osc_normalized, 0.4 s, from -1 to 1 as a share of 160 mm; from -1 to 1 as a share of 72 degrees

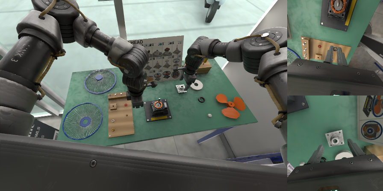R 627 -204 74, 0 0 -100, 97 26 0, 78. L 401 72 151, 0 0 -100, -97 -26 0, 14. Camera 119 7 696, 53 6 -85, 11 -99 0

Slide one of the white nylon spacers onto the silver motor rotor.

[0.000, 0.000, 0.000, 0.000, 0.000, 0.000, -0.41, 0.205, -0.474, 0.213, 0.000, 0.000, 0.000, 1.00]
